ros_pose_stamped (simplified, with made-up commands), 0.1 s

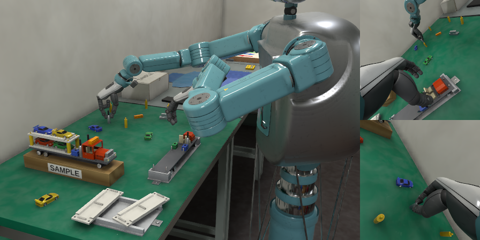R 710 -232 35, 0 1 -100, 98 17 0, 1, tips 15 35 124, 17 56 125, 7 45 63. L 401 2 102, 0 0 -100, -94 34 0, 64, tips 15 -7 124, 24 -86 125, 6 -86 125. Base. Camera 384 1257 589, 3 -93 -36, -100 -3 1
right_pose: {position: {x: 0.7105, y: -0.2316, z: 0.0351}, orientation: {x: -0.642, y: -0.766, z: -0.002, w: 0.002}}
right_gripper: {position: 0.0006}
right_thumb: {thumb_x: 0.0151, thumb_y: 0.0349, thumb_z: 0.1240}
right_index: {index_x: 0.0166, index_y: 0.0559, index_z: 0.1255}
right_middle: {middle_x: 0.0067, middle_y: 0.0451, middle_z: 0.0633}
left_pose: {position: {x: 0.4007, y: 0.0018, z: 0.1015}, orientation: {x: -0.577, y: 0.817, z: -0.001, w: 0.000}}
left_gripper: {position: 0.0640}
left_thumb: {thumb_x: 0.0150, thumb_y: -0.0072, thumb_z: 0.1241}
left_index: {index_x: 0.0239, index_y: -0.0859, index_z: 0.1250}
left_middle: {middle_x: 0.0064, middle_y: -0.0865, middle_z: 0.1252}
base: {forward: 0.0000, left: 0.0000, turn_left: 0.000}

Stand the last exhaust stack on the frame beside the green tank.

right_pose: {position: {x: 0.7103, y: -0.2309, z: 0.0385}, orientation: {x: -0.641, y: -0.768, z: -0.002, w: 0.002}}
right_gripper: {position: 0.0000}
right_thumb: {thumb_x: 0.0162, thumb_y: 0.0457, thumb_z: 0.1202}
right_index: {index_x: 0.0173, index_y: 0.0454, index_z: 0.1215}
right_middle: {middle_x: 0.0067, middle_y: 0.0451, middle_z: 0.0631}
left_pose: {position: {x: 0.4021, y: 0.0050, z: 0.1040}, orientation: {x: -0.577, y: 0.817, z: -0.002, w: 0.000}}
left_gripper: {position: 0.0645}
left_thumb: {thumb_x: 0.0145, thumb_y: -0.0067, thumb_z: 0.1240}
left_index: {index_x: 0.0238, index_y: -0.0861, index_z: 0.1250}
left_middle: {middle_x: 0.0063, middle_y: -0.0867, middle_z: 0.1252}
base: {forward: 0.0001, left: 0.0001, turn_left: 0.000}
